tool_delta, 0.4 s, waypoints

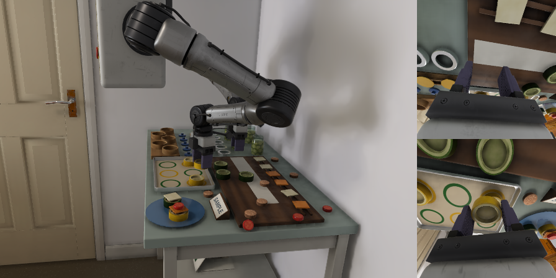R -7 416 1082, 0 100 0, 50 0 -86, 54. L 139 417 1286, 0 100 0, 16 0 -99, 52. Base. Camera 495, 1 29 96, 100 -4 0

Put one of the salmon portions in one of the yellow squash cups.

R434413507500500502499 L640490506500500500494 B500500500
